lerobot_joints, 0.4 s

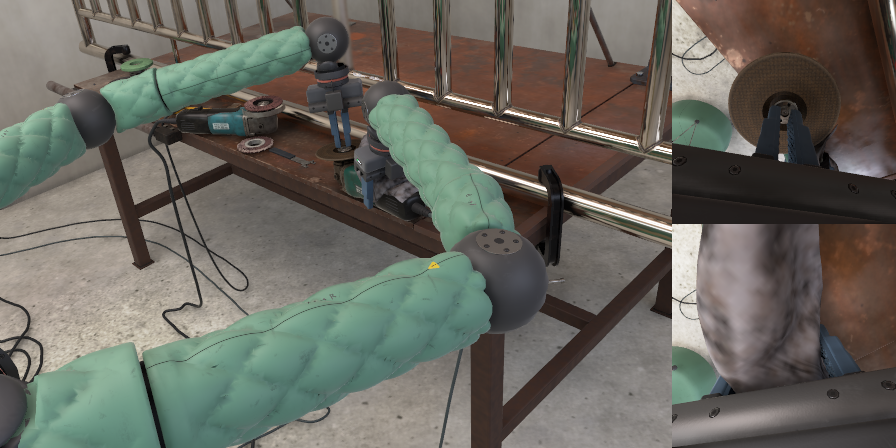R joints 87 20 -85 81 86 -79 -12, 901 66 37, 11 22 -97, 95 -30 4, 64. L joints 87 35 -76 75 90 -97 84, 944 221 97, -4 -12 -99, 70 -71 6, 10. Torso joints 438. Camera 81 -756 678, 55 66 -51, 72 -68 -11
{"right_j1.pos": 86.6, "right_j2.pos": 20.4, "right_j3.pos": -84.6, "right_j4.pos": 81.4, "right_j5.pos": 86.1, "right_j6.pos": -79.2, "right_j7.pos": -12.3, "right_grip.pos": 58, "left_j1.pos": 86.6, "left_j2.pos": 35.2, "left_j3.pos": -76.3, "left_j4.pos": 75.0, "left_j5.pos": 90.3, "left_j6.pos": -97.4, "left_j7.pos": 84.3, "left_grip.pos": 9, "t1.pos": 437.8}

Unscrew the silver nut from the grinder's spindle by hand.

{"right_j1.pos": 86.7, "right_j2.pos": 20.5, "right_j3.pos": -84.6, "right_j4.pos": 81.6, "right_j5.pos": 85.8, "right_j6.pos": -79.0, "right_j7.pos": -11.9, "right_grip.pos": 49, "left_j1.pos": 86.5, "left_j2.pos": 35.2, "left_j3.pos": -76.2, "left_j4.pos": 75.1, "left_j5.pos": 90.3, "left_j6.pos": -97.4, "left_j7.pos": 41.9, "left_grip.pos": 9, "t1.pos": 438.4}
